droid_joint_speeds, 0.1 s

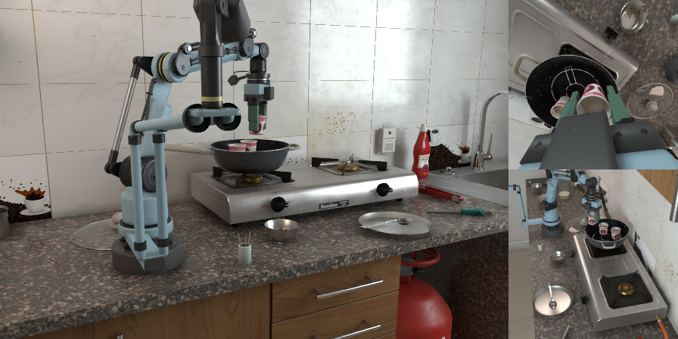R joints -28 22 79 0 91 76, 387 205 1088, -1 0 -100, -75 -67 1, 50. Camera -222 -1024 1245, 43 88 -21, 90 -44 0

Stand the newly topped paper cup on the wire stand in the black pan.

[-0.06, 0.67, 0.09, 0.00, 0.00, 0.06, 0.49]
